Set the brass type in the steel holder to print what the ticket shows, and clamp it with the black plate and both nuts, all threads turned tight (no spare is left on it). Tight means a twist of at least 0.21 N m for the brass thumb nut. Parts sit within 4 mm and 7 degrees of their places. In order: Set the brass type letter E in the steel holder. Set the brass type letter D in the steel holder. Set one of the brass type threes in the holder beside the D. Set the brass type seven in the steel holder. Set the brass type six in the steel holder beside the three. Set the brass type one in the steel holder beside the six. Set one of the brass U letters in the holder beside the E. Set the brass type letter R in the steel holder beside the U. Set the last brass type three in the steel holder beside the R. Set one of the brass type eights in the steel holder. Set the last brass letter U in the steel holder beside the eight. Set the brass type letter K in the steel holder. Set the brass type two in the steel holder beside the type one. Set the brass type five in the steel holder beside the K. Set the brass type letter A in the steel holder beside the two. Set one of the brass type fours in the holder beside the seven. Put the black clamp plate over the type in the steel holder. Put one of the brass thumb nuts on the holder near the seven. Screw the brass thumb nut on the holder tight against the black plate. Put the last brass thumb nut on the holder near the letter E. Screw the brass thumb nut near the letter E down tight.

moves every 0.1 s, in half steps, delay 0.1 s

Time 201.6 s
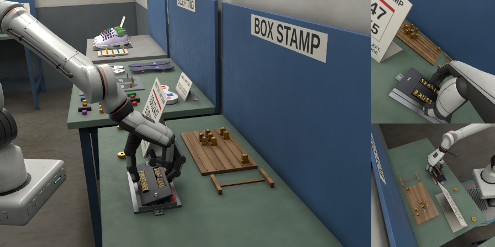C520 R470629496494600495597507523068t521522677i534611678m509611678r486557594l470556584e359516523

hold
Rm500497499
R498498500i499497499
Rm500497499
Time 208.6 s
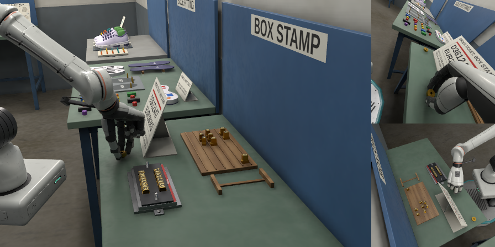C520 R441632548501600503532497595020t522543676i533585678m509585678r486557586l470557577e347516528

R511452484500494500500
R521462469500490500500t500509498r500501496l500501497
R538474449500482502500
R552486434500474502500
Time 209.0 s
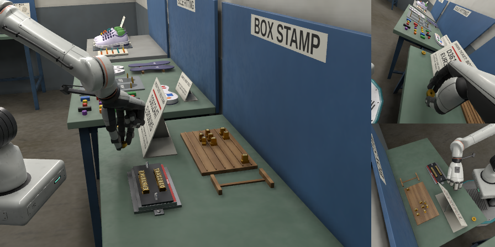C520 R444623543502600503526497597020t522543676i533585678m509585678r486558582l469558574e351516527

R558494424500472502500r499502498l500501499
R561496420500470502500
R556500424500472500500
R552506432498476500500
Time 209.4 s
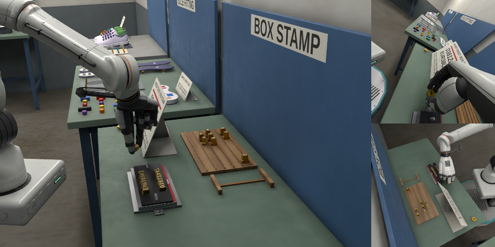C520 R457621527501600504505496600020t521543676i533584678m509585678r486560580l469560572e372519519

R538510449498482500500
R523508469498488500500
R511504484498494500500
hold
